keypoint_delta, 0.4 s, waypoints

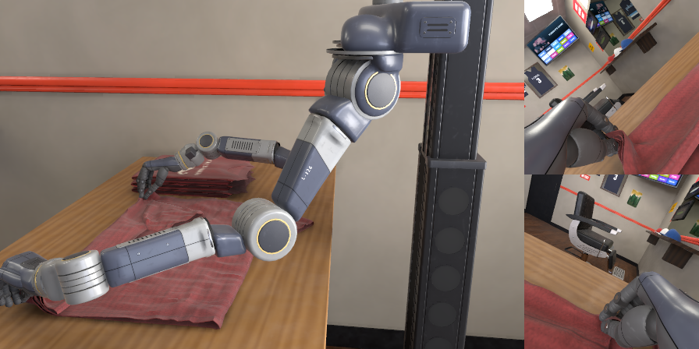R -344 479 1456, -42 88 -23, -91 -40 11, 0, tips 15 41 125, 23 51 126, 2 49 125, -12 47 122, -27 48 109. L -436 478 860, -45 83 33, 67 56 -48, 0, tips 15 -47 124, 23 -57 127, 4 -47 125, -12 -47 122, -27 -49 110. Base. Camera 1309, 0 28 96, 100 0 0

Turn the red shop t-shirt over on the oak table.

R499500500t505537480i495477488m503489494r500500500l500500500 L499500499t506463479i496526488m501508495r500500500l500500500
